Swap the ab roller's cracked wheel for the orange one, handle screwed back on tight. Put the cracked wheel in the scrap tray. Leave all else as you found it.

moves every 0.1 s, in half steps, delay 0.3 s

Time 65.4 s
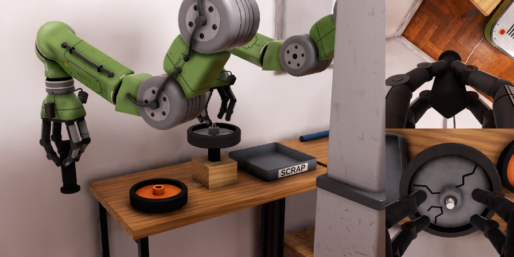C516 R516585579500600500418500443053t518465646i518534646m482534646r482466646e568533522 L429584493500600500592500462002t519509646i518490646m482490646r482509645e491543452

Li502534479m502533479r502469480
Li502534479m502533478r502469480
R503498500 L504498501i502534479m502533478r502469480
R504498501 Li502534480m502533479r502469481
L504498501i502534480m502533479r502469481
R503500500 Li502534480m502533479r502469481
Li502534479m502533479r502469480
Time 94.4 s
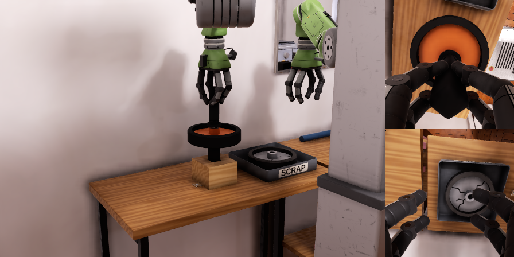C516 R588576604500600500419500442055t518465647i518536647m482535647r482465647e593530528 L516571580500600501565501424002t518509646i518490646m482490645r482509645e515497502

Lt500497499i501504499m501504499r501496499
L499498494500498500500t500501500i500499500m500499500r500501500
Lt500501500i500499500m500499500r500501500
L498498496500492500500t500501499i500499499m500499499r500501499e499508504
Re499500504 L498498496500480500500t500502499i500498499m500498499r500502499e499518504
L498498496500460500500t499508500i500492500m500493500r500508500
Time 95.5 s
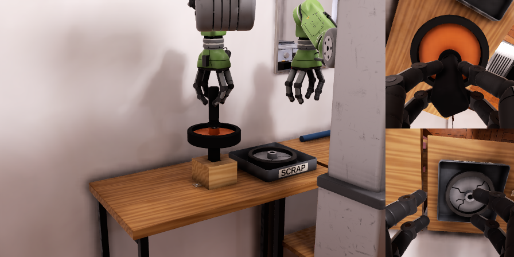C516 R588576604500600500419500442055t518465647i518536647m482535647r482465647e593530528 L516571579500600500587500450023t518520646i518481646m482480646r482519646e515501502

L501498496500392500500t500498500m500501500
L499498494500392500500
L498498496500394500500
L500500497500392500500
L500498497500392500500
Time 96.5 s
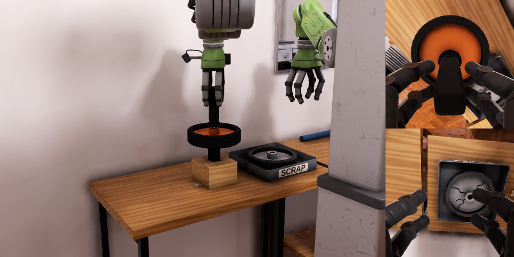C516 R588576604500600500419500442055t518465647i518536647m482535647r482465647e593530528 L516571579500600500507500600035t518525646i518474646m482474647r482526647e515509502

L499498494500392500500
L500498497500392500500
L500498497500392500500
L500498497500392500500
L501500496500392500500
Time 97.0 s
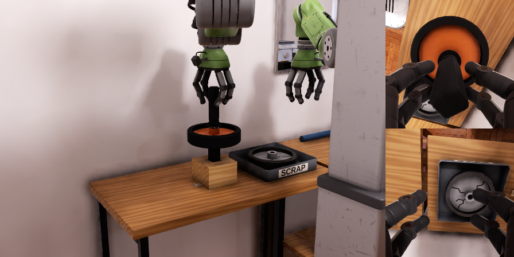C516 R588576604500600500419500442055t518465647i518536647m482535647r482465647e593530528 L515571579500600500419500558035t518525646i518474646m482474647r482526647e515513501

L501498496500394500500
L500498497501394498500
L498498496500392500500
L498498496500392500500
L500498497502392501500
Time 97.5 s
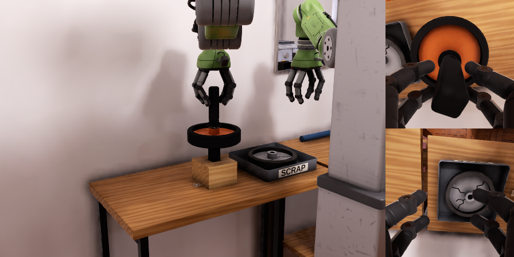C516 R588576604500600500419500442055t518465647i518536647m482535647r482465647e593530528 L516571579500600500408500461035t518525646i518474646m482474647r482526647e515515502

L500498497500392500500
L501498496500392500500
L501498496500394500500
L500498497501392498500
L498498496501408498500
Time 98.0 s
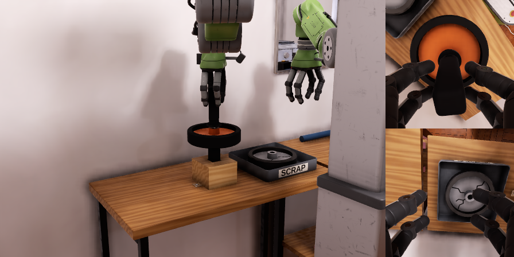C516 R588576604500600500419500442055t518465647i518536647m482535647r482465647e593530528 L516571579500600500485500401035t518525646i518474646m482474647r482526647e515516502

L498498496502450501500
hold
L501498496500500500500
hold
L500498497t500496500i500504500m500505500r500495500
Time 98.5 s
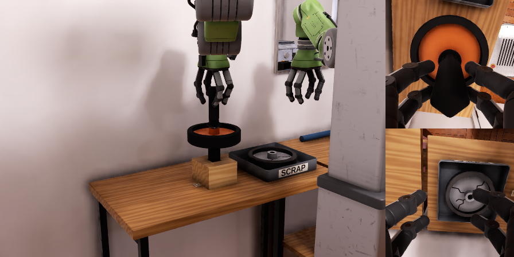C516 R588576604500600500419500442055t518465647i518536647m482535647r482465647e593530528 L516571579500600500562500422035t518525646i518474646m482474647r482526647e515518502

hold
L498498496500502500500t500496500i500504500m500505500r500495500
Lt500496500i500504500m500505500r500494500
L500498497500502500500t500496500i500504500m500505500r500495500
Lt500496500i500504500m500505500r500494500
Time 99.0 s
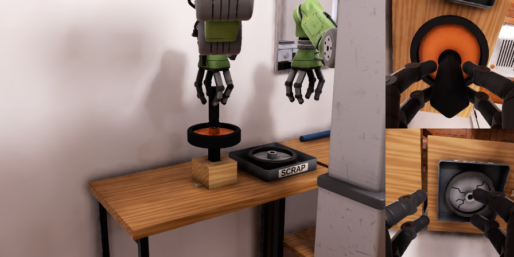C516 R588576604500600500419500442055t518465647i518536647m482535647r482465647e593530528 L516571579500600500562500422028t518522646i518477646m482478647r482522647e515518502

L501498496500502500500t500496500i500504500m500505500r500494500
Lt500496500i500504500m500505500r500494500
L500498497500506500500t500496500i500504500m500505500r500494500
L500498497500518500500t500496500i500504500m500506499r500494499
L498498496500538500500t500496500i500504500m500501499r500499499
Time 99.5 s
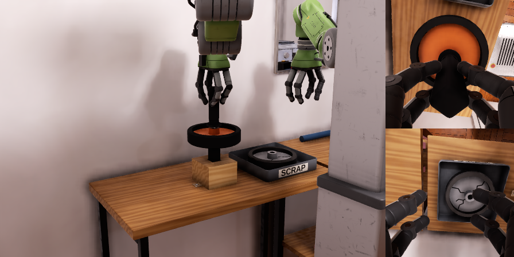C516 R588576604500600500419500442055t518465647i518536647m482535647r482465647e593530528 L516571579500600500561500421017t518516646i518483646m482485647r482514647e515517502

L498500496502570501500t500498500i500500501
L500500497503594500500t500494497i500512495m500513495r500485494
L500498497500604500500t500486492i500524487m500524488r500472486
L500498497500604500500t500478488i500535479m500534480r500463478
L500496497500604500500t500479488i500534479m500533479r500463477
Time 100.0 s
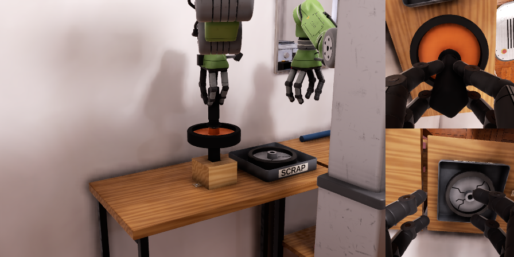C516 R588576604500600500419500442055t518465647i518536647m482535647r482465647e593530528 L516571579500600500525500403010t518511646i518485647m482488646r482513647e515517502

L500496497500606500500
L500496497500606500500t499481489r500464477
L501496496500604500500m500532480r500465478
L501496496500604500500
L501496496500604500500
